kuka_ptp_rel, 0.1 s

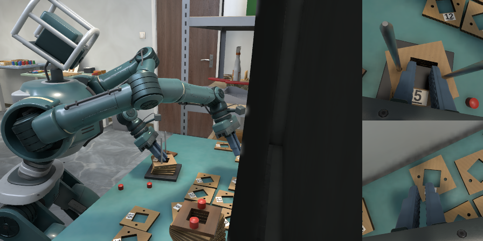R joints 113 2 -126 59 -83 73 90, 646 -94 902, 40 -30 -86, -60 -80 0, 10. L joints 121 6 -120 129 -122 66 121, 384 -18 845, 62 -15 -77, -23 -97 0, 20. Torso joints 260. Base. Camera 393 -896 1281, 6 95 -31, 100 -6 1

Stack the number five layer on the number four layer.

R: PTP_REL {A1 -1.73, A2 -1.53, A3 -0.83, A4 -2.96, A5 0.50, A6 1.02, A7 2.44}
R: GRIP(9.9)
L: PTP_REL {A1 0.11, A2 0.08, A3 0.07, A4 0.06, A5 0.14, A6 -0.02, A7 -0.08}
L: GRIP(26.7)
SET_torso({t1 -1.2})
